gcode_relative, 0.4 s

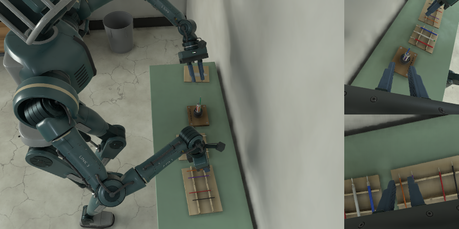R 541 -257 53, 31 2 -95, 6 -100 0, 25. L 548 89 162, 17 -64 -75, -97 -26 0, 28. Base. Camera 374 -865 1154, 4 61 -79, 100 -8 0

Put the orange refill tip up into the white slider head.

T1 G91 G1 X3.2 Y1.8 Z-8.2 A0.0 B0.0 C0.0 S14.6
